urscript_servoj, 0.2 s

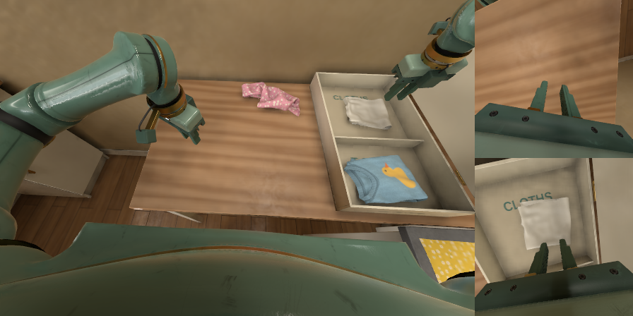R joints 88 60 -69 83 109 -114 -122, 574 -449 118, 13 -14 -98, -1 -99 14, 24. L joints 75 40 -64 129 124 -133 100, 405 144 99, 5 -5 -100, 50 86 -2, 26. Torso joints 247. Base. Head 3 64. Camera 168 3 460, 44 3 -90, 6 -100 0
servoj([1.5276, 1.0469, -1.2110, 1.4572, 1.9058, -1.9929, -2.1229]) # right
rq_move(200) # right
servoj([1.3089, 0.7028, -1.1186, 2.2476, 2.1724, -2.3135, 1.7406]) # left
rq_move(195) # left
set_torso([0.247])
set_base([0.000, 0.000, 0.0000])
set_head([0.0570, 1.1093])

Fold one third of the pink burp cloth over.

servoj([1.5293, 1.0436, -1.2107, 1.4517, 1.9137, -1.9936, -2.1150]) # right
servoj([1.3076, 0.7011, -1.1187, 2.2449, 2.1702, -2.3136, 1.7391]) # left
